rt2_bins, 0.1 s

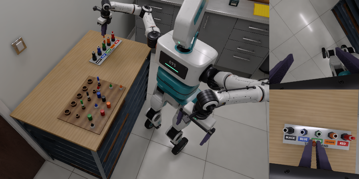R 146 -696 201, 7 -19 -98, -95 -32 -1, 12. L 388 327 308, 0 0 -100, 0 -100 0, 128. Base. Camera 865 448 1129, -43 -46 -78, -74 67 1

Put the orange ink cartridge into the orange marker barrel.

0 113 117 128 127 129 125 254 128 128 128 128 128 128 0 128 128 128
